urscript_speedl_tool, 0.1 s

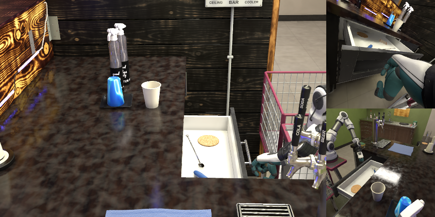R 350 961 1294, -17 99 -1, -66 -11 75, 9, tips 17 30 106, 18 64 108, 6 43 74, -10 40 65. Camera 1006, -1 45 89, 100 3 0

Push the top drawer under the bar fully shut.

speedl(in_tool([0.000, 0.000, 0.000, 0.00, 0.00, 0.00]), a=5)
rq_move(231)
set_thumb([0.000, 0.000, 0.000])
set_index([0.000, 0.000, 0.000])
set_middle([0.000, 0.000, 0.000])
set_ring([0.000, 0.000, 0.000])
